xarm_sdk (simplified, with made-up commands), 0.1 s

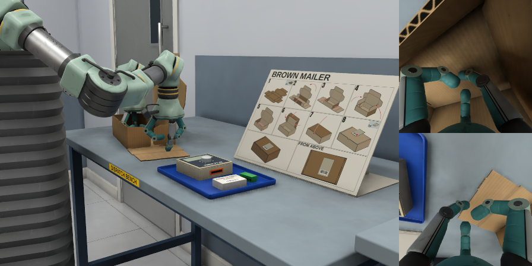R 485 -185 842, 0 7 -100, -5 100 7, 10, tips 0 1 146, 16 10 110, -16 9 110. L 458 180 810, 1 -9 -100, -3 100 -10, 15, tips 0 -8 141, 17 -9 108, -17 -10 109. Base. Camera 188 -1342 1125, 32 93 -20, 95 -32 0
right.set_servo_cartesian([484.8, -185.5, 842.5, 176.2, 0.2, -177.3])
right.set_gripper_position(59)
right.move_thumb(0.0, 1.1, 146.3)
right.move_index(16.3, 9.7, 109.9)
right.move_middle(-16.3, 9.3, 109.9)
left.set_servo_cartesian([458.4, 180.1, 809.9, -174.5, 0.6, -178.4])
left.set_gripper_position(90)
left.move_thumb(0.0, -8.3, 140.7)
left.move_index(16.5, -9.4, 108.2)
left.move_middle(-16.6, -9.5, 108.6)
base.move(0.0, 0.0, 0.0)

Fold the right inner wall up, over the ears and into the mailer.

right.set_servo_cartesian([486.6, -183.4, 828.1, 176.2, 0.0, -177.3])
right.move_thumb(0.0, 0.5, 146.6)
right.move_index(16.5, 9.9, 108.5)
right.move_middle(-16.5, 9.9, 107.8)
left.set_servo_cartesian([455.0, 182.8, 790.4, -176.0, -0.2, -178.3])
left.set_gripper_position(198)
left.move_thumb(0.0, 35.3, 157.3)
left.move_index(16.2, -9.8, 107.8)
left.move_middle(-16.7, -9.5, 108.5)
base.move(0.0, 0.1, 0.0)
